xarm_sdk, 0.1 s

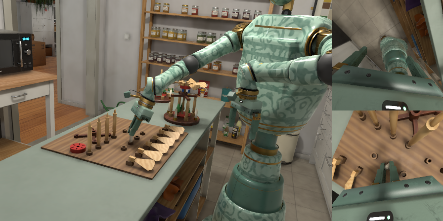R 630 -101 63, 41 1 -91, 3 -100 0, 12. L 298 163 160, -1 0 -100, 0 -100 0, 110. Base. Camera 945 907 504, -40 -87 -30, -92 39 10
right.set_servo_cartesian([629.6, -101.4, 63.0, 179.9, -24.0, 1.5])
right.set_gripper_position(93)
left.set_servo_cartesian([298.2, 163.4, 159.6, -179.9, 0.5, 0.0])
left.set_gripper_position(850)
base.move(0.0, 0.0, 0.0)

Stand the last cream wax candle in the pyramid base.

right.set_servo_cartesian([626.9, -107.9, 82.2, 179.9, -24.0, 1.3])
right.set_gripper_position(78)
left.set_servo_cartesian([298.1, 163.2, 159.7, -179.9, 0.5, 0.0])
base.move(0.1, 0.0, 0.0)
